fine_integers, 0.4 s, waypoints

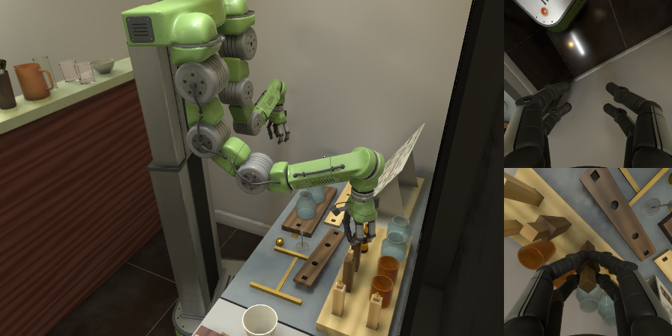R 508 -244 127, 0 0 -100, -47 89 0, 0, tips 19 -8 146, 18 7 146, -18 8 146, -18 -7 147. L 170 528 60, 0 0 -100, -68 74 0, 51, tips 19 34 146, 18 -34 146, -18 -34 146, -18 33 146. Base. Camera 410 -1109 878, -20 84 -51, 98 19 -6
50787,-24395,12732,-7528,30493,-5,0,1896,-784,14588,1842,700,14615,-1842,764,14637,-1842,-742,14663,16974,52765,6011,-11386,29266,14,5114,1893,3360,14617,1842,-3354,14631,-1842,-3384,14634,-1842,3345,14632,0,0,0

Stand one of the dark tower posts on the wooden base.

49738,-20130,15952,-7547,30510,-3,0,1796,518,13986,1842,-1402,13512,-1842,-1436,13437,-1842,1557,13463,16949,52809,6101,-11383,29261,3,5126,1893,3335,14615,1842,-3341,14636,-1842,-3375,14640,-1842,3360,14637,13,0,-1
